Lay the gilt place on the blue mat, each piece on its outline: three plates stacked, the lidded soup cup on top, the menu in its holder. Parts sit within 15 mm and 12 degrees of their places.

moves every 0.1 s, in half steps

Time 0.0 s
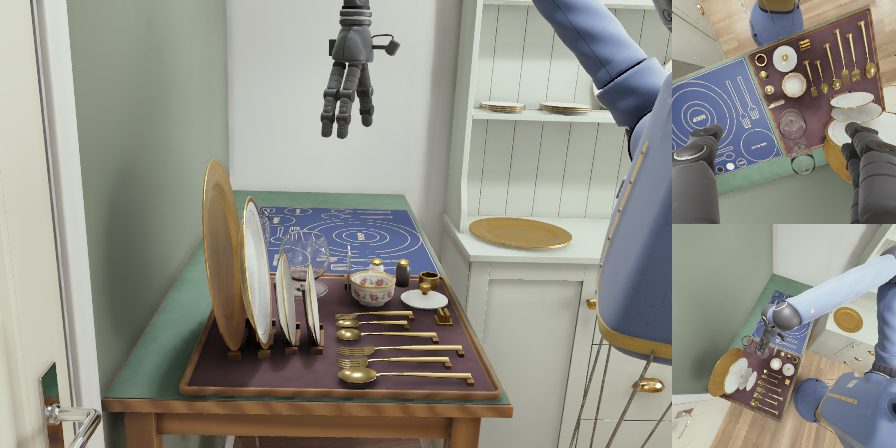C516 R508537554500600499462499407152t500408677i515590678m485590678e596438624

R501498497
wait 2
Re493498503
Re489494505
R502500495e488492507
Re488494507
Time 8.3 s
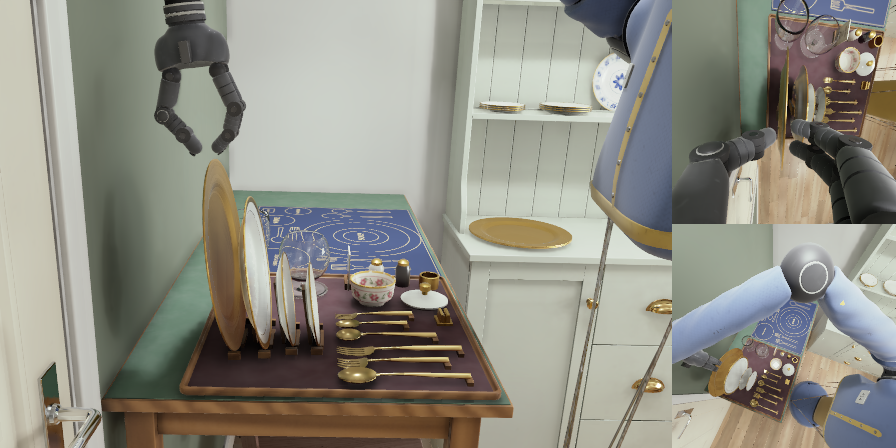C516 R449539495514599500599486500019t500478675i515519677m485519677e532422556

Ri500504501m500504501e496508491
hold
R504498498
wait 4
R505496496
hold
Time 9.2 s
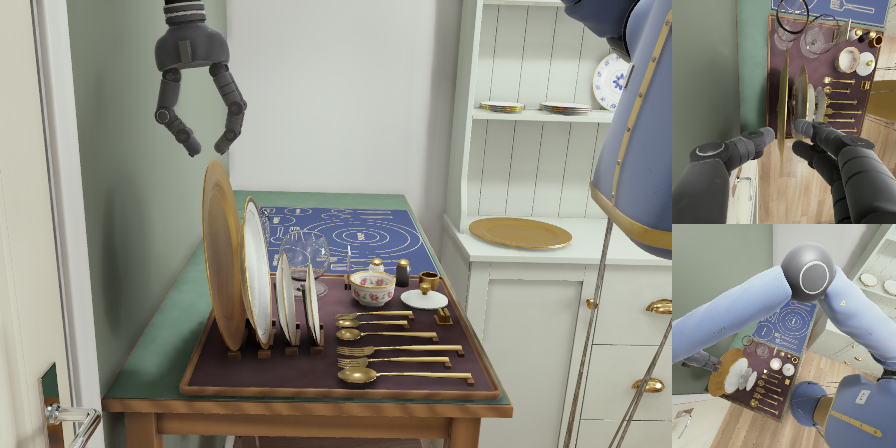C516 R449539495514599500599486500023t500477677i515522678m485522678e532421555

R505498496
hold
hold
R506518498501498502500t500503500i500497500m500497500
R508538499t500505500i500495500m500495500e479538507
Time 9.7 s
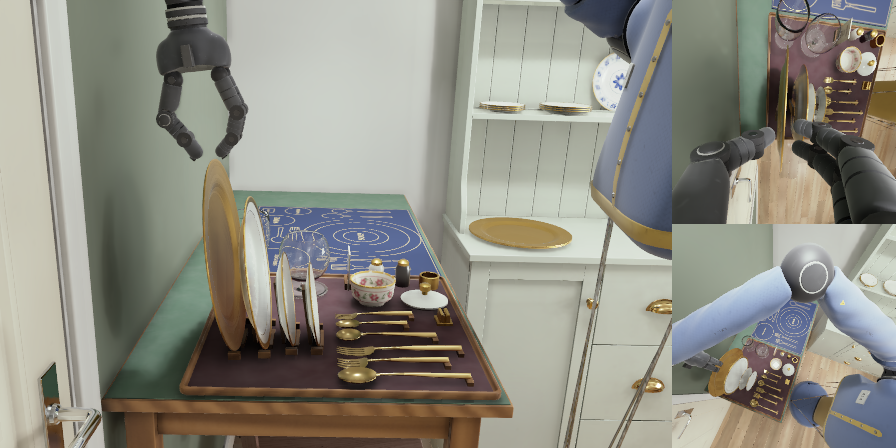C516 R450542495514599500599486501021t500478677i515521678m485521678e531422556

R510542498e475546513
R506536500t500505500i500495500m500495500e480538508
R504522500t500505500i500495500m500495500e486526502
R506510500t500505500i500495500m500495500
Rt500505500i500495500m500495500
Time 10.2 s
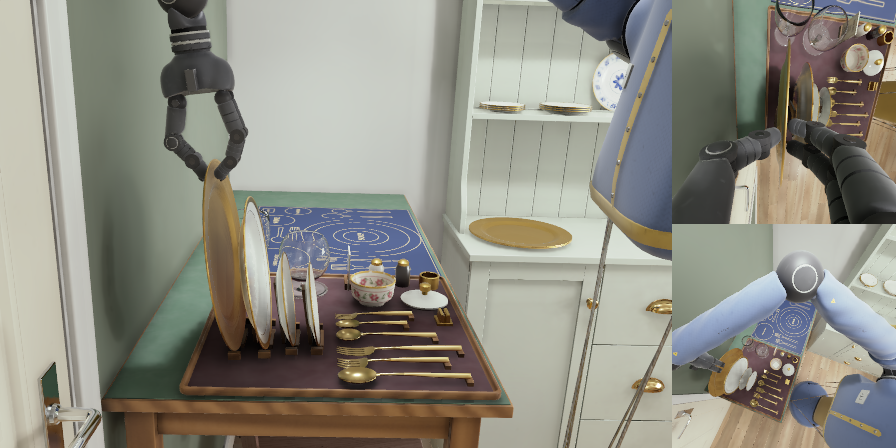C516 R451549495514599500599486501006t500485677i515514678m485514678e528429560

Rt500505500i500495500m500495500
R503498497t500499500i500495500m500495500
Rt500498500i500495500m500495500
Rt500508497i500495498m500495498
Rt500517493i500492496m500492496
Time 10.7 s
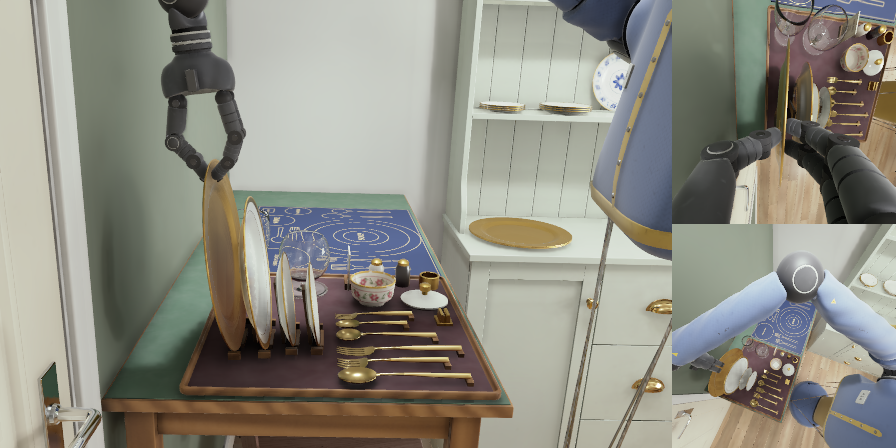C516 R451549495514599500599486501000t500487677i515509678m485509678e528429559

Rt500523489i500488493m500488493
Rt500520490i500487493
Rt500520490i500485493m500485493
Rt500519491
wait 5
R501482497
R499466498
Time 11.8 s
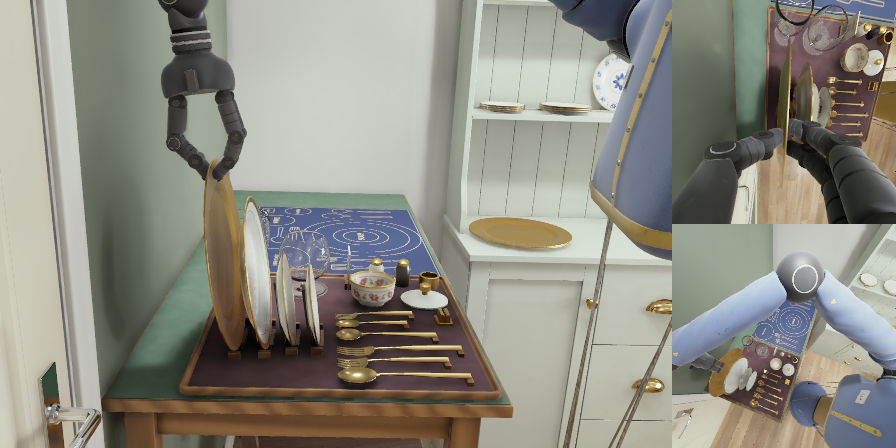C516 R451549495514599500599486501000t500489676i515509678m485509678e528428559

R495444498
R492426497
R492420497
R495426498
R495440498
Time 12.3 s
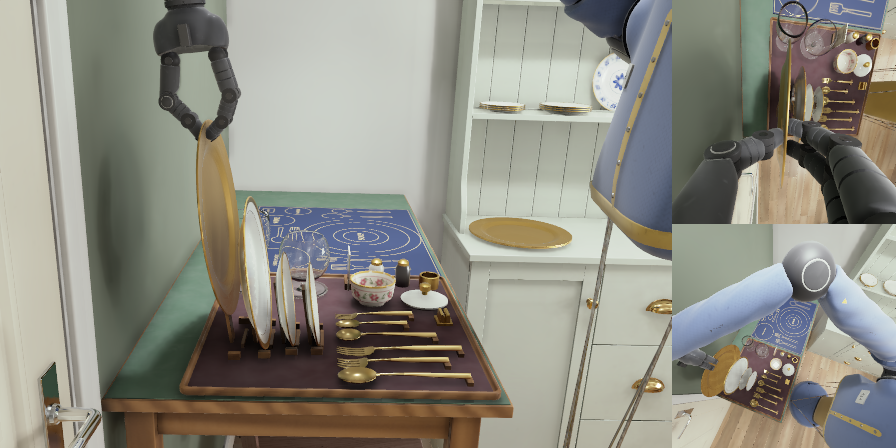C516 R449532495513599500599487501000t500489676i515510678m485509678e533420555

R497460497
R499478498
R502490499
hold
hold
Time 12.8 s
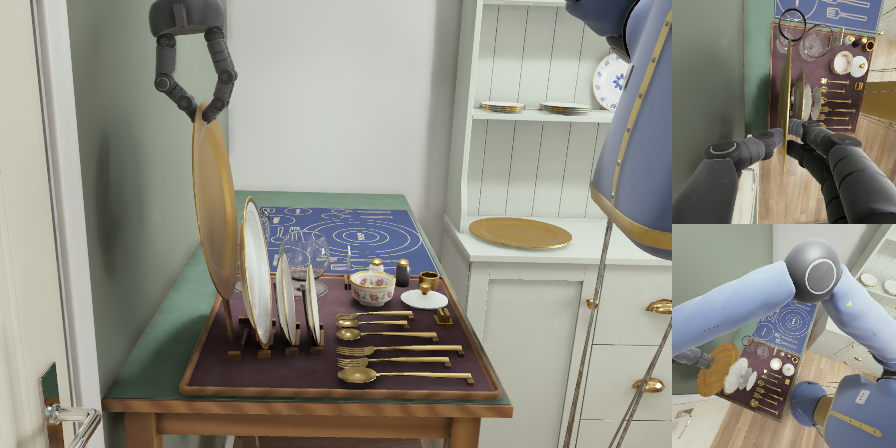C516 R448527495514599500599486501000t500489676i515509678m485510678e534418553

hold
hold
R504496498
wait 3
R501484513
R500468526
R498448546
